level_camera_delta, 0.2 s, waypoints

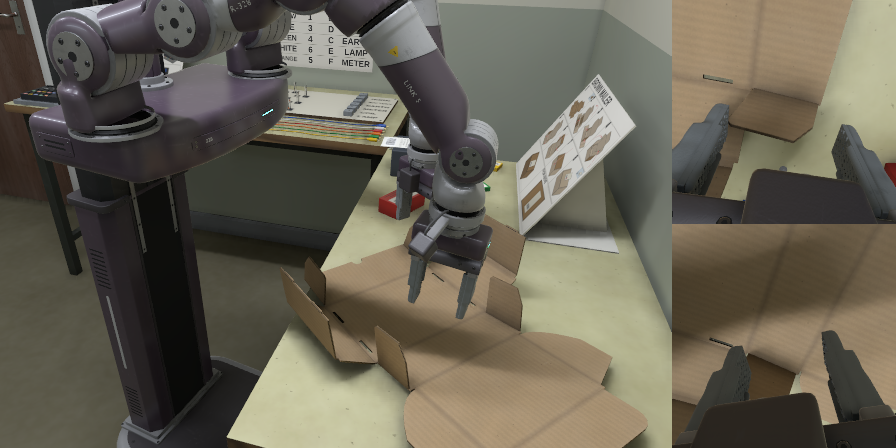R 150 441 575, -5 100 3, 90 5 -44, 58. L 162 463 834, -1 100 1, -54 -1 84, 84. Base. Camera 549, 1 49 87, 100 -1 0

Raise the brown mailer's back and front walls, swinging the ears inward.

R501500500500500499500 L498539501500500500474 B500499499
